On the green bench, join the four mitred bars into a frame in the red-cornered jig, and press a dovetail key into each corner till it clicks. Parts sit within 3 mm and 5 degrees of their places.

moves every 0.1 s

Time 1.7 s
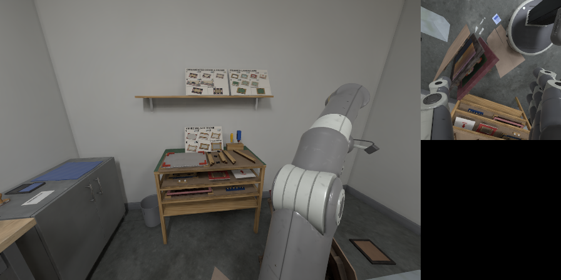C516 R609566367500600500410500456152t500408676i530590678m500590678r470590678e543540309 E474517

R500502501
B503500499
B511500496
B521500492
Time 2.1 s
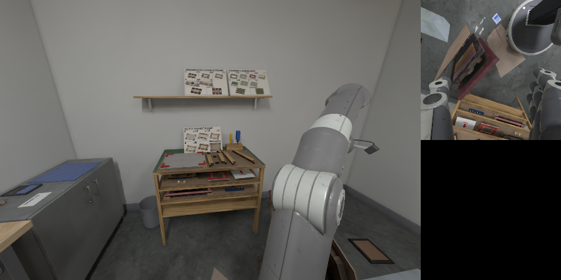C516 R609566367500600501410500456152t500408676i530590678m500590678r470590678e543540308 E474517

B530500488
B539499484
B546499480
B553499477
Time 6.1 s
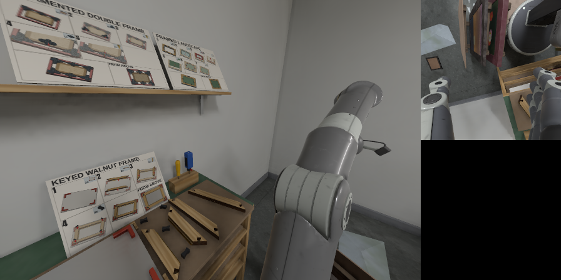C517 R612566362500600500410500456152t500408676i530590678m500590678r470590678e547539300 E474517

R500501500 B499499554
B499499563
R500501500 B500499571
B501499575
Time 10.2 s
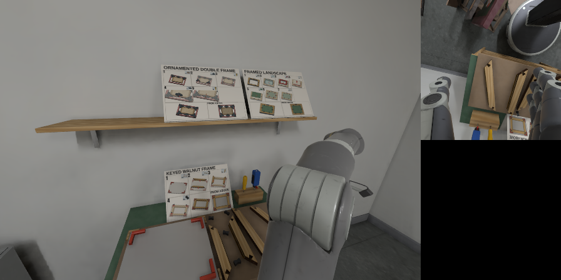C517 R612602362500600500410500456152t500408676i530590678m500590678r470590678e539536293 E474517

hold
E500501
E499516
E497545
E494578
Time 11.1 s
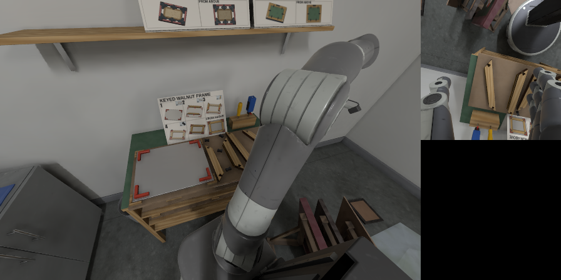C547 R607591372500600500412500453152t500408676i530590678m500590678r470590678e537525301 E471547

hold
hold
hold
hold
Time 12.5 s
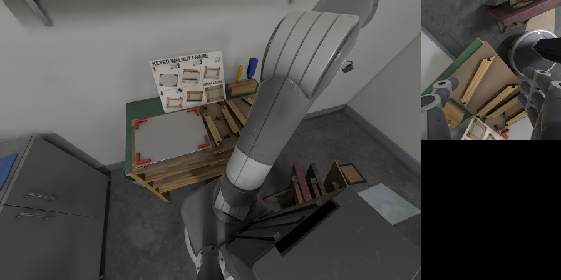C555 R601598383500600500461500408121t500424676i530569678m500569678r470569678e537523307 E471556

R491522515501458500500t500507500i500487500m500487500r500487500
R491522515500458500500t500508499i500488500m500488500r500488500
R491521516500459500500t500509499i500488500m500488500r500488500
R490521516501458500500t500509499i500488500m500488500r500488500e506503512
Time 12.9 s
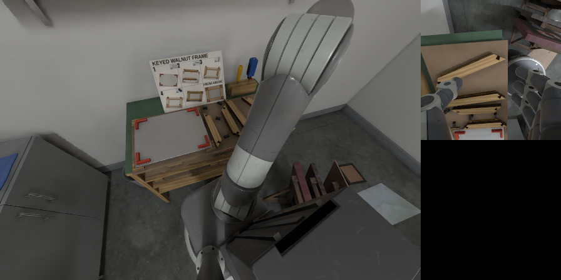C555 R597607390500600499517499401101t500432676i530556678m500556678r470556678e538525310 E471556

R490522514501458500500t500510500i500488500m500488500r500488500e507504512
R491522514500459500500t500511500i500488500m500488500r500488500e506506514
R490521516500459500500t500512500i500490500m500490500r500490500e506508515
R491521516501458500500t500511500i500495500m500495500r500495500
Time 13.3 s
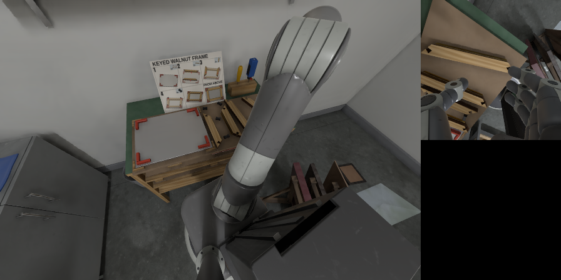C555 R592618398500600499578499437072t500445676i530540678m500540678r470540678e541527314 E471556

R491521515501458500500t500512500i500496500m500496500r500496500
R490521515500458500500t500512500
R490521515500458500500t500502500i500499500m500499500r500499500
R491522515500459500500t500505499i500496499m500496499r500496499
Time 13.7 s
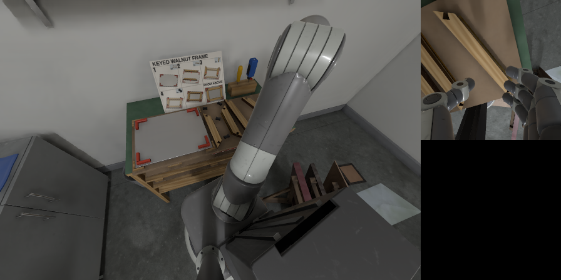C555 R588627405500600499600500498057t500456676i530536678m500536678r470536678e544530319 E471556

R491522515501460500500t500503500i500499500m500499500r500499500
R491524514501463500500t500505500
R493526510500468500500t500501500e512513516
R496524506500480500500t500507499i500497499m500497499r500497499
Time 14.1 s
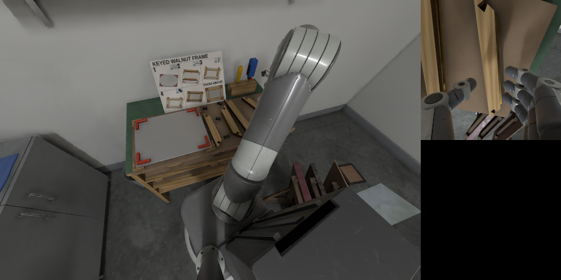C555 R584636411500600500588500547053t500459676i530535678m500535678r470535678e549534324 E471556

R499520503501491500500t500502500i500501500m500501500r500501500
R499511500501497500500t500504500i500499500m500499500r500499500
Rt500500501i500502501m500502501r500502501
hold
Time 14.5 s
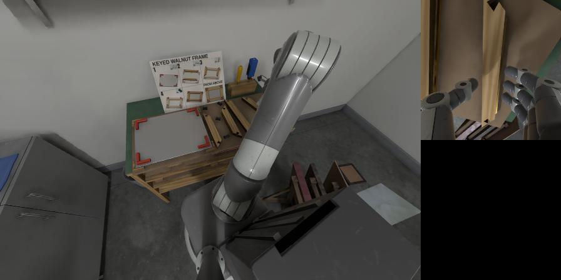C555 R583643413501600500581500559049t500463675i530535678m500535678r470535678e550535325 E471556

Ri500501500m500501500r500501500
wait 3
R501501498
hold
hold
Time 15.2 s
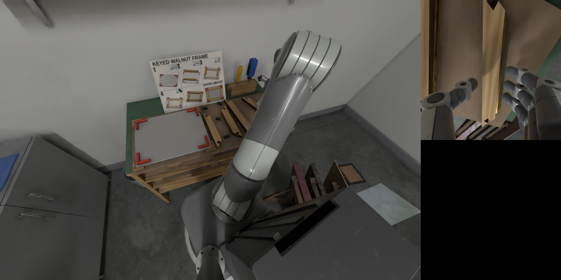C555 R584643412501600500581500558050t500462676i530536678m500536678r470536678e550535325 E471556

hold
R500509499
R499517499500499501500
R499520499
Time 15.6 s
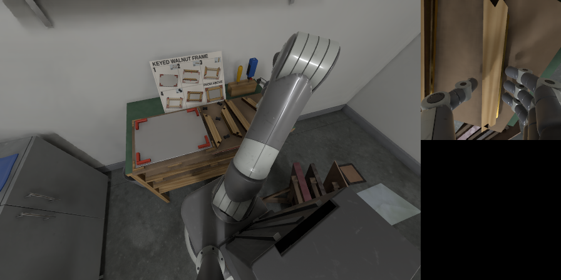C555 R583647412500600500581500559050t500462676i530536678m500536678r470536678e551536326 E471556

R501516499500500500500
R500509499
hold
hold
hold
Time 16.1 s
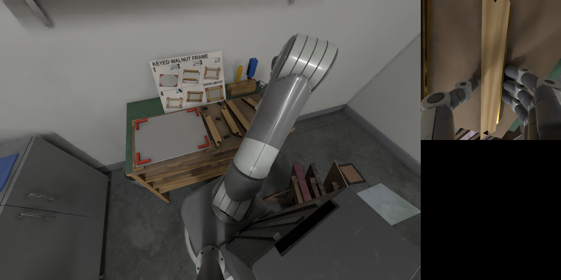C555 R583650412500600500581500559050t500462676i530536678m500536678r470536678e552538328 E471556

R501501499t500505500i500495500m500495500r500495500
hold
Rt500505500i500495500m500495500r500495500
Rt500505500i500495500m500495500r500495500
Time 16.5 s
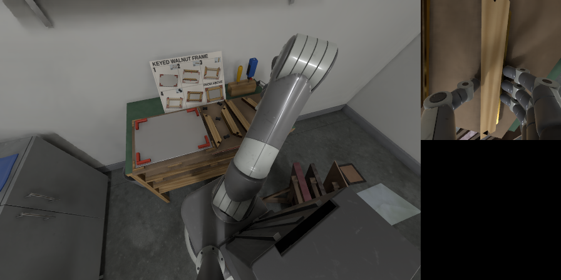C555 R583651412500600500581500559040t500467676i530531678m500531678r470531678e552538328 E471556

Rt500505500i500495500m500495500r500495500
Rt500505500i500495500m500495500r500495500
Rt500501500i500495500m500495500r500495500
Ri500495500m500495500r500499500
Rt500503499i500499500m500499500
Rt500508498i500498499m500498499r500498499
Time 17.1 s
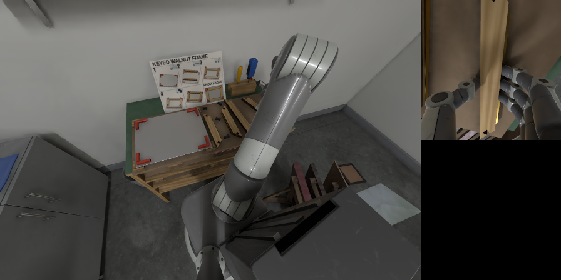C555 R584650413500600500581500559035t500468677i530527679m500527679r470527678e551537328 E471556

Rt500512496i500496498m500496498r500495498
Rt500514496i500493498m500493498r500493498
R500496498
R500485498
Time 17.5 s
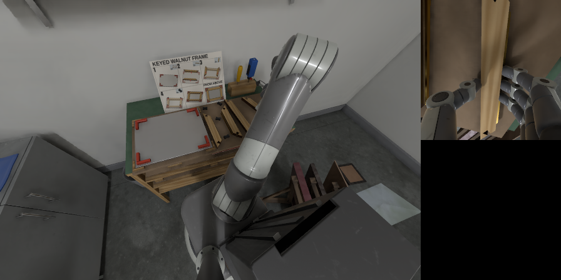C555 R583650412500600500581500559033t500471676i530527678m500527678r470527678e551537327 E471556

R495474496500498500500
R485467491500496500500
R470472483500492500500
R455484475500488500500
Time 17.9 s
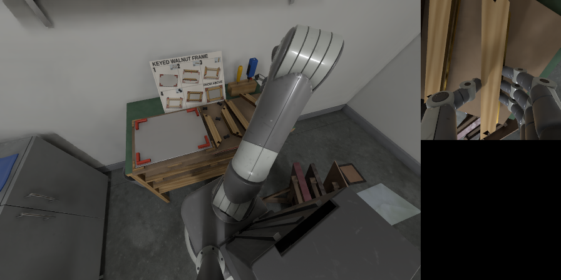C555 R576638408500600500577500564033t500471676i530527678m500527678r470527678e545531320 E471556

R446495471500485500500
R444499469499484500500
R444500468499484501500
R444500468500484501500
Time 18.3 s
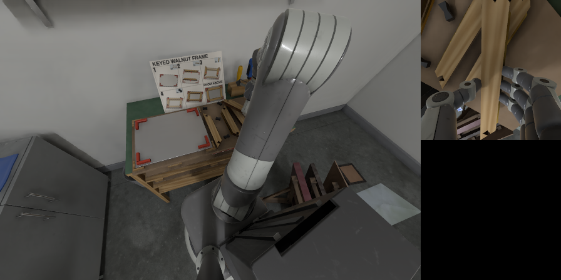C555 R555637398501600500562499578033t500471676i530527678m500527678r470527678e534523307 E471556

R444499468500484501500
R443499468499485501500
R444500468499485500500
R444500468499484500500
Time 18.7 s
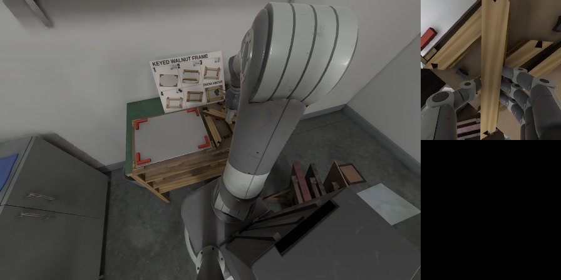C555 R527636382501600501539499592033t500471676i530527678m500527678r470527678e524518293 E471556

R443500469499484501500
R443500469499485501500
R443500468499485501500
R444500468499484501500
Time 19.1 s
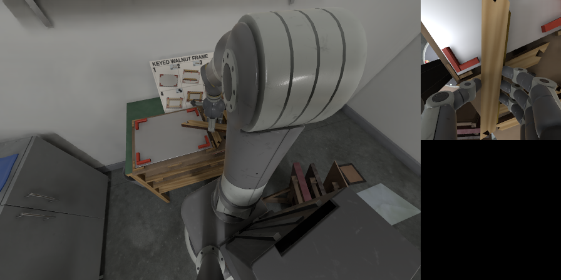C555 R501636369501600500516500599033t500471676i530527678m500527678r470527678e517517282 E471556

R444500468500484501500
R443499469500484501500
R443499468499485501500
R444500469499485501500
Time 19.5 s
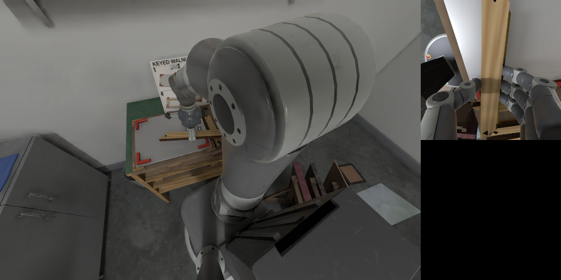C555 R476636356501600500492500600033t500471676i530527678m500527678r470527678e515517276 E471556

R447503471499485501500
R453506474499487501500
R465511481499491502500
R480515489500495502500
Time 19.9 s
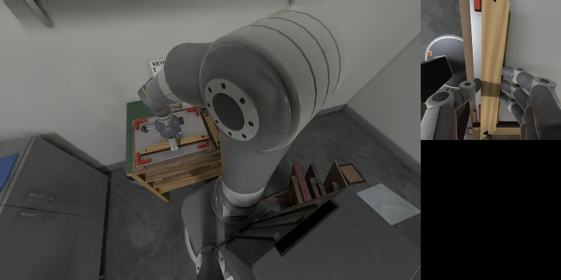C555 R456639345501600500473500596033t500471676i530527678m500527678r470527678e514517281 E471556

R492513495500498501500
hold
R500501500500500501500
hold
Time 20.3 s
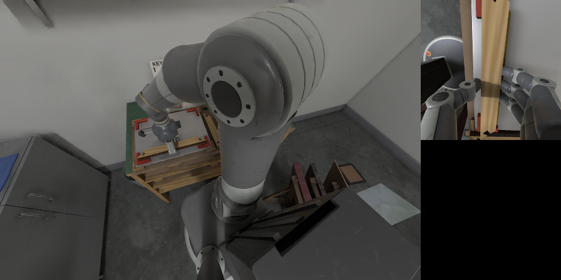C555 R454643344501600500471500596033t500471676i530527678m500527678r470527678e513518284 E471556

R501500499
R502502499
R502506500
R501510501
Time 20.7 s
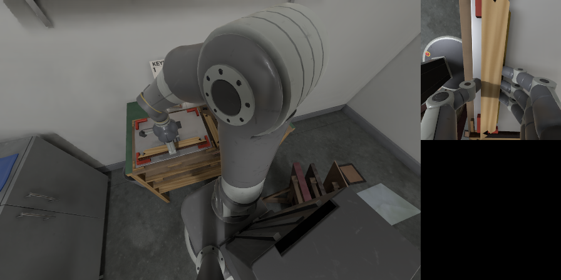C555 R454644344500600500471500596033t500471676i530527678m500527678r470527678e513518285 E471556

R501512500
R501509499
hold
hold
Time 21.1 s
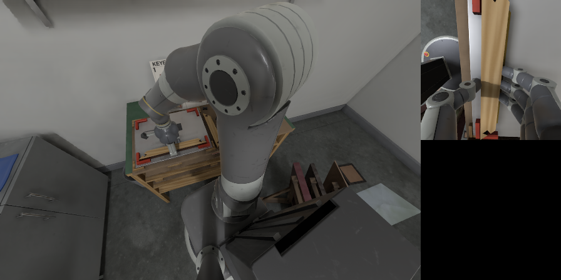C555 R454647345500600500471500596033t500471676i530527678m500527678r470527678e513518288 E471556

hold
R501502499t500506498i500497499m500496499r500497499
Rt500501500i500499500m500499500r500499500
Rt500499500i500502500m500502500r500502500
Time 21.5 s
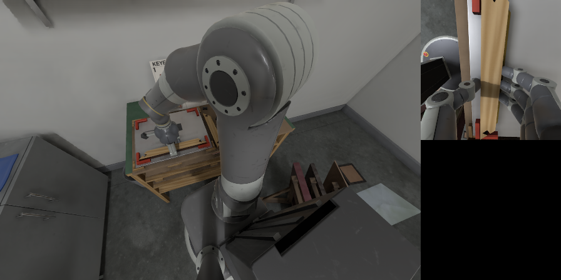C555 R454647345500600500471500596034t500469676i530527678m500527678r470527678e513518288 E471556

Rt500498500i500503500m500503500r500503500
Rt500497500i500505500m500505500r500505500
Rt500495499i500506500m500506500r500506500
Ri500505500m500506500
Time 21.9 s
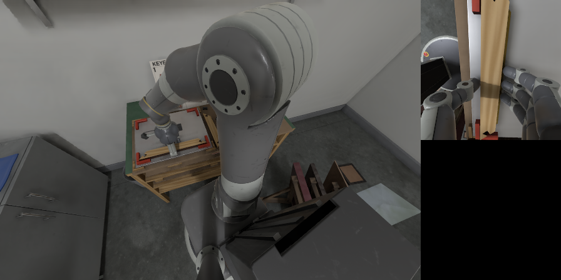C555 R454648345500600500471500596042t500466676i530532678m500532678r470532678e513518289 E471556

Rt500498500i500502500m500503500r500502500
R501493499
R501483499m500499500
R510476504500495500500
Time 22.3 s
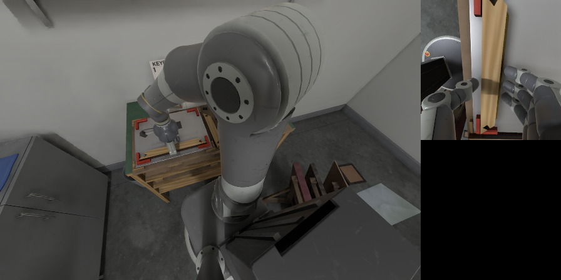C555 R454644345500600500471500596047t500464676i530534678m500534678r470534678e513518285 E471556

R526475514500487500500
R540482524500480500500
R548492528500476500500
R552499531500473499500
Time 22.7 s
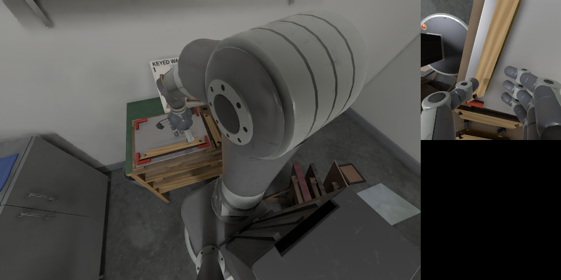C555 R472636356499600500442499581046t500464676i530534678m500534678r470534678e515517278 E471556

R555501532500472499500
R556501532500472499500
R556501532500472499500
R556501532500471499500
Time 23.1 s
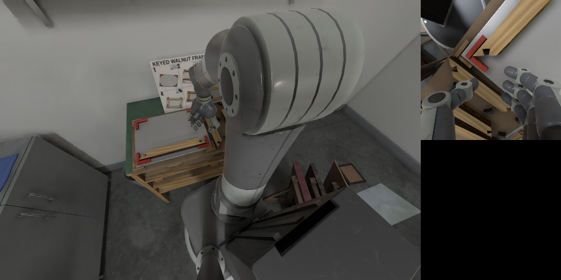C555 R493636368499600500416499554046t500464676i530534678m500534678r470534678e517517283 E471556

R556501533500471499500
R556500533501471499500
R556501532501472499500
R556501532501472499500
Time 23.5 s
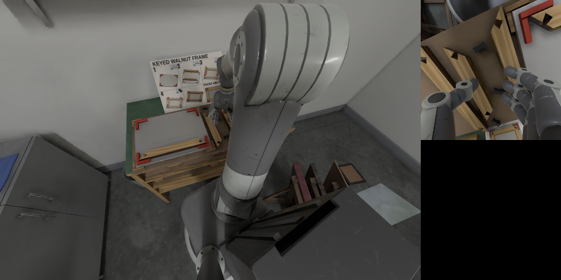C555 R521636384499600499400499508046t500464676i530534678m500534678r470534678e522519294 E471556

R555501533501471499500e522510537
R553503531501472499500
R549507528501475500500
R537512522501481500500
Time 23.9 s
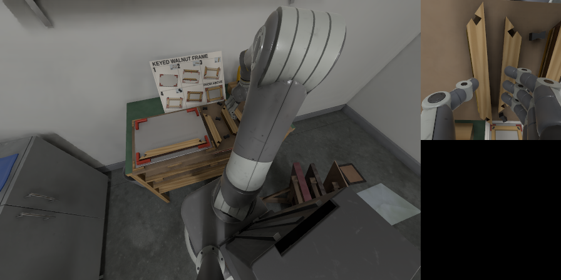C555 R543638398499600499405499468046t500464676i530534678m500534678r470534678e532523307 E471556

R522516512501489499500
R509515504501495499500
hold
R499502499
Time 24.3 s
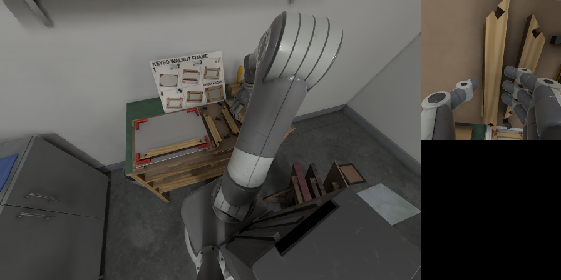C555 R547643400499600500408499462046t500464676i530534678m500534678r470534678e536525312 E471556

hold
hold
hold
R500509499
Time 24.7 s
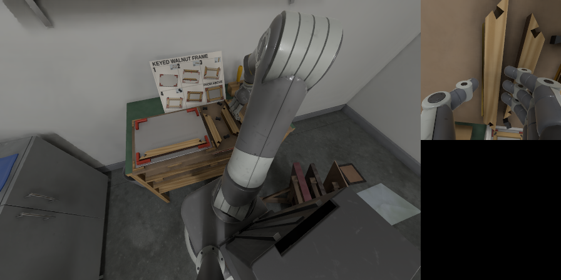C555 R547643400500600500408500462046t500464676i530534678m500534678r470534678e535525312 E471556

R500517499500499500500
R500520499
R500517499
R500509499
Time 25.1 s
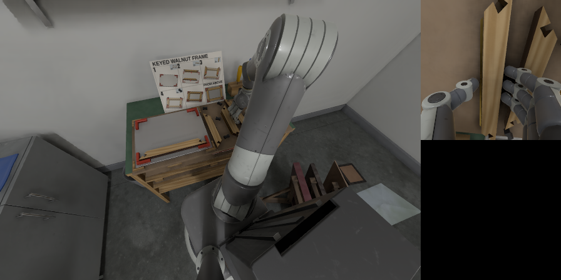C555 R547651400500600500408500461046t500464676i530534678m500534678r470532678e537527316 E471556

hold
R500502498
Rr500502501
Rt500504500i500496500m500496500r500497501
Rt500505500i500495500m500495500r500496500
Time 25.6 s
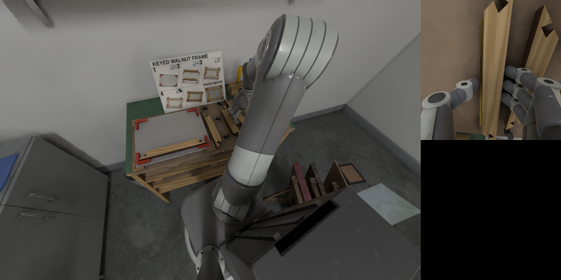C555 R547651400499600500408499461045t500465676i530533678m500533678r470532678e537527316 E471556

Rt500505500r500501500
Rt500505500i500495500m500495500r500502500
Rt500501500i500500501m500500501
Rt500503499i500498500m500498500r500497500
Rt500508498i500496499m500496499r500494499
Rt500506498r500495499
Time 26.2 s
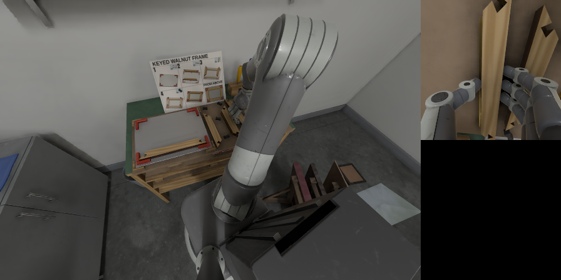C555 R547651400500600500408500461036t500470676i530529678m500529678r470529678e537527316 E471556

R501499499t500507498i500495498m500495498r500496499
R501490499t500507498i500495499r500495499
R499479499500501500500t500508498m500495499
R490469499500505500500t500509497r500495499
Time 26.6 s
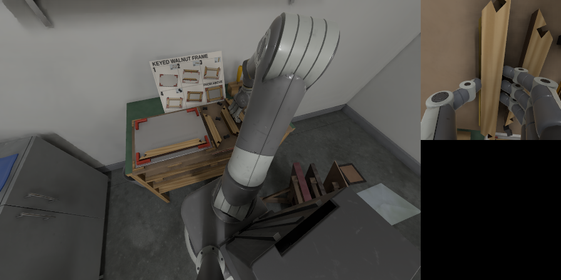C555 R547646400500600500408500462034t500471675i530528678m500528678r470528678e536526313 E471556

R478467499500510500500
R461477498500516500500t500511497i500494499m500494499r500494499
R447490496500522500500
R440498496500526500500
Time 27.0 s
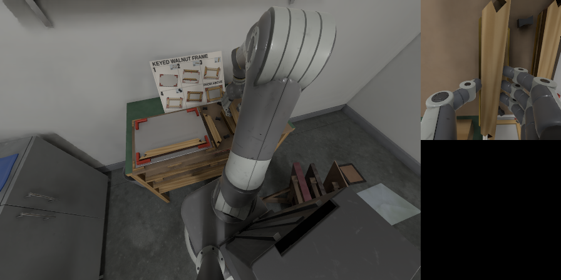C555 R531636399500600500401500485033t500471675i530528678m500528678r470528678e529523308 E471556

R439500496500526500500
R439500496500526501500
R439500496500527501500
R439500496500527501500
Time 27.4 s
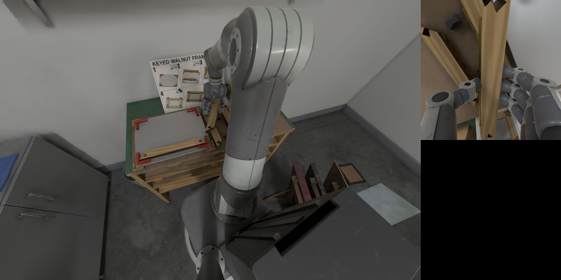C555 R507636399501600500402501520033t500471675i530528678m500528678r470528678e521523309 E471556

R438500496500526501500
R439500496500526501500
R439500496501527500500
R440501495501527500500
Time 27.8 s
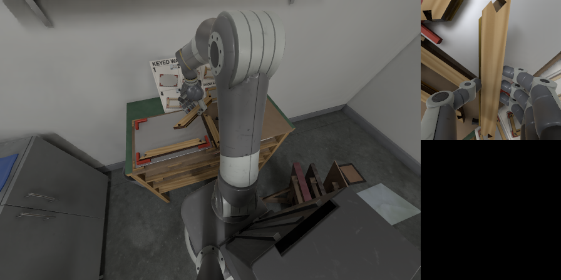C555 R476636398501600500421501561033t500471675i530528678m500528678r470528678e513524314 E471556

R439500495501526501500
R439500496500526501500
R441501497500526501500
R447505496501523501500
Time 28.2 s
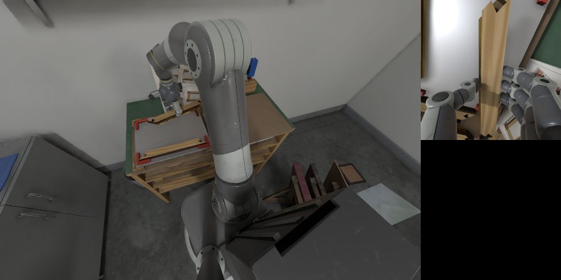C555 R449637396501600499452501587033t500471675i530528678m500528678r470528678e503529320 E471556

R456509496501519501500
R472514497501513501500
R487516499500506501500
R497510499500502501500
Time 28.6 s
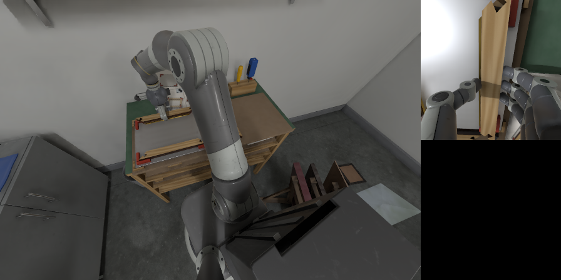C555 R435642396501600499470501596033t500471675i530528678m500528678r470528678e495533324 E471556

hold
hold
hold
R501504500
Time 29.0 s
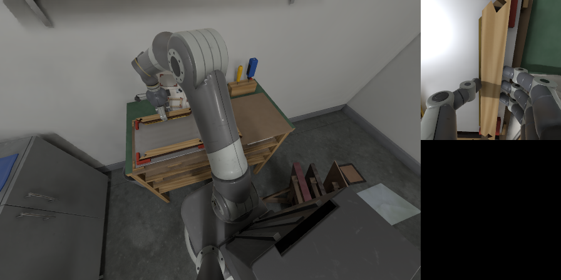C555 R435643396500600500471500596033t500471675i530528678m500528678r470528678e495533324 E471556

R501509501e497509514
R501512501
R501512500501500500500
hold
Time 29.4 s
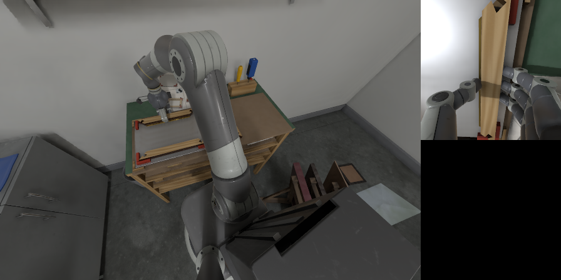C555 R435648396500600500471500596033t500471675i530528678m500528678r470528678e495535327 E471556

R501502499
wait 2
Rt500508498i500496499m500496499r500495499
Rt500503500i500499500m500499500r500498500
Rt500499500i500501500m500501500r500501500
Rt500498500i500502500m500502500r500502500
Rt500497500i500503500m500503500r500503500
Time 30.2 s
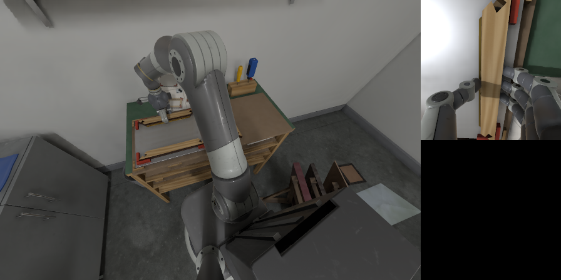C555 R435648397500600500471500596036t500470676i530529679m500529679r470529678e495535327 E471556

Rt500496500i500504500m500504500r500504500
R500501499t500495500m500504500
Rt500495500
Rt500497500
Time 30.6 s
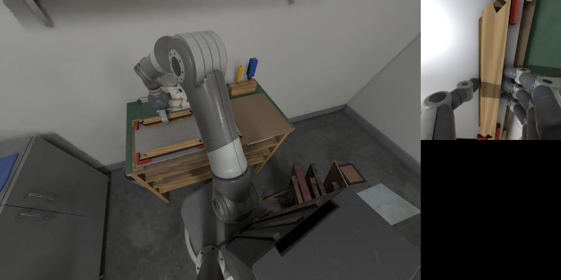C555 R435648397500600500471500596045t500465676i530533679m500534679r470533678e494535327 E471556

Rt500499500
R501499499i500500499
R501491499
R503481498500498500500
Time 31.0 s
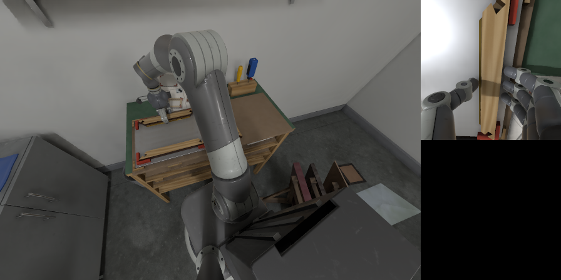C555 R435645397500600500470500595047t500464676i530533678m500534679r470533678e495534326 E471556

R513475495500492500500
R525475492500485500500
R538483489500476500500
R547493486499470500500
